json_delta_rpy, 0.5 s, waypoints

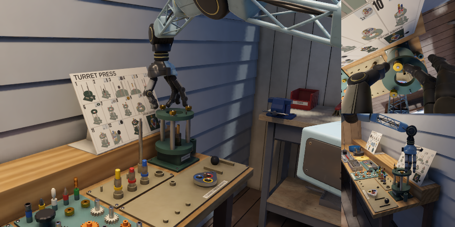R 970 49 237, -1 -4 -100, -2 -100 4, 35, tips 0 -33 175, 30 86 179, 0 24 177, -30 88 178. Camera -99 604 488, 85 -47 -24, -48 -88 2

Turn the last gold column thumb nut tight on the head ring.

{"arm": {"position": {"x": -0.1, "y": -0.3, "z": -0.9}, "rotation": {"roll": 0.0, "pitch": 0.1, "yaw": -0.1}, "grip": 0.28, "thumb": {"thumb_x": 0.0, "thumb_y": -1.5, "thumb_z": 1.0}, "index": {"index_x": 0.0, "index_y": -11.8, "index_z": 2.0}, "middle": {"middle_x": 0.0, "middle_y": 5.8, "middle_z": 1.6}, "ring": {"ring_x": 0.0, "ring_y": -9.5, "ring_z": 1.6}}}
